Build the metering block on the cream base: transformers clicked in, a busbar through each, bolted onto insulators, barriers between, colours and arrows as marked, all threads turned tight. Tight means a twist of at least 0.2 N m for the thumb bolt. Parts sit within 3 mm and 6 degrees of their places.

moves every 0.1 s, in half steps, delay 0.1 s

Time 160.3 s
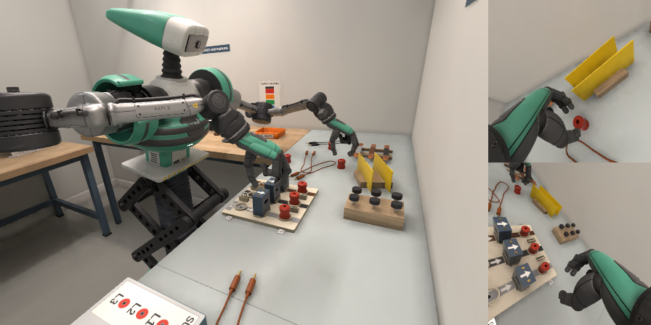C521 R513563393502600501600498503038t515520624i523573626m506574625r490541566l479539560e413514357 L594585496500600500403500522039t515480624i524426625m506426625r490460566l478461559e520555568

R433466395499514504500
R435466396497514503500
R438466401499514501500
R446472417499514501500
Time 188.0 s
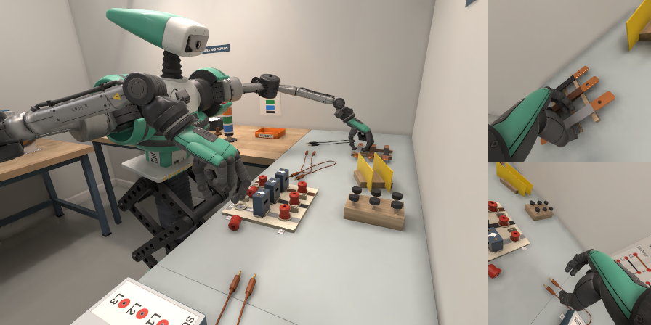C521 R492553360500600500599500487038t515520624i523573626m506574625r490540566l479539560e386522363 L627596537500600500411500547031t515475624i524430625m506430625r490460566l478461559e529524569

Lt500498500i500501500m500501500
Lt501491498i499505499m500505499r500500498l500500498
Lt500498500i500504499m500502500r500500499l500501500
Lt500498501i500504500m500504501r500500501
Lt499504501i500503501m500503501r500500501
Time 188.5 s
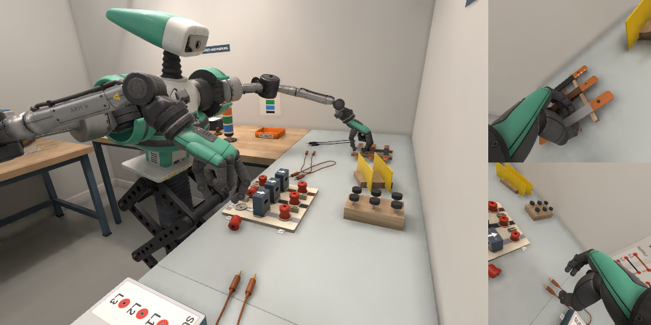C521 R492553360500600500599500487038t515520624i523573626m506574625r490540566l479539560e386522363 L627596537500600500411500547022t516470623i523434625m506433624r490460565l478461558e529524569

Lm500504500
Li500505500m500505500
Lt500495499i500501499m500501499
Lt501490498i500503499m500502499r500500498l501499498
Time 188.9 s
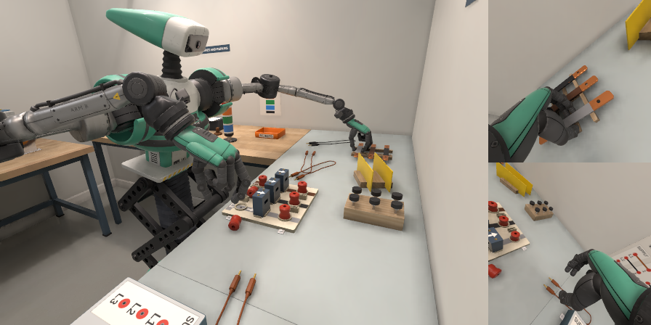C521 R492553360500600500599500487038t515520624i523573626m506574625r490540566l479539560e386522363 L627596537500600500411500547022t515474624i523437626m506437625r490460566l478461559e529524569

L499500501t501487497i499503498m500503498r500500497l501499497
Lt501489498i499504499m500504499r500500497
Lr500500497l501500497
L500496500i500505499r500500497
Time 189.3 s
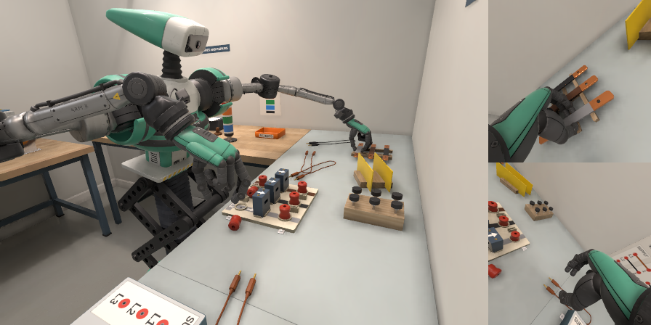C521 R492553360500600500599500487038t515520624i523573626m506574625r490540566l479539560e386522363 L627596537500600500411500547016t515469624i523438625m506437625r490460563l479460557e529524569

L499474499i500506498m500505498r500500497l500500498
L497452495t500490497m500506498r500500497l500500498
L492436488499504499500
L484434475499508499500t501490497r500499497l500499498e487474515
